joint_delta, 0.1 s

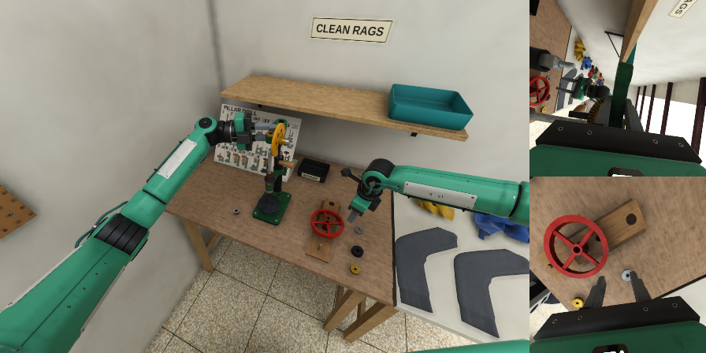R joints 80 63 -99 104 -103 70 2, 560 -368 98, 8 0 -100, 68 -73 5, 45. L joints 59 11 -43 66 124 -63 21, 700 -89 363, -11 -99 0, 1 0 100, 24. Torso joints 675. Head -5 42. Camera 140 -10 692, 74 -6 -67, -9 -100 0

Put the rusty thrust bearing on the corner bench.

R521480517546470511630500 L528505503527476554560476
